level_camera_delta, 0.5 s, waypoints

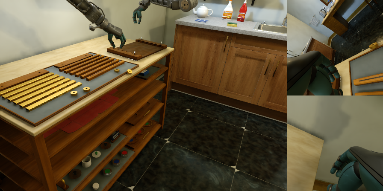R -37 321 1790, 0 100 0, -67 0 74, 26, tips 15 27 124, 24 67 125, 6 67 125, -10 40 66. L -139 355 1200, 9 93 35, -100 8 5, 26, tips 15 -26 124, 23 -67 126, 6 -67 125, -10 -40 66. Base. Camera 1295, 2 50 87, 100 -5 0

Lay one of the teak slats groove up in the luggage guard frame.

R500500500500500500501i500500500m500499500r500500499 L451504332461550519499t500500501i500500500m500500501r500500500 B500500500
